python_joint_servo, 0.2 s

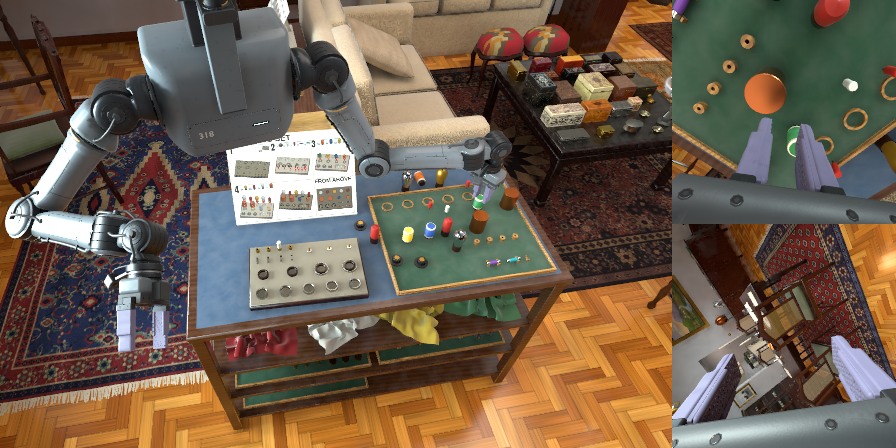R joints 12 52 -23 135 -12 -79 -1, 525 -291 1205, 85 -22 -47, -37 38 -85, 94. L joints 5 20 66 83 19 -101 26, 201 728 952, 2 3 -100, -93 -36 -2, 27. Torso joints 576. Base. Camera 1045 -93 2030, -62 23 -75, 34 94 0
right.servo_j([0.207, 0.903, -0.409, 2.351, -0.213, -1.378, -0.026])
right.gripper.move(0.094)
left.servo_j([0.085, 0.344, 1.144, 1.444, 0.330, -1.772, 0.449])
left.gripper.move(0.027)
torso.move(0.576)
base.move(0.000, 0.000, 0.000)

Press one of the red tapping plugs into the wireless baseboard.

right.servo_j([0.209, 0.905, -0.412, 2.351, -0.212, -1.379, -0.024])
left.servo_j([0.064, 0.385, 1.249, 1.377, 0.327, -1.747, 0.416])
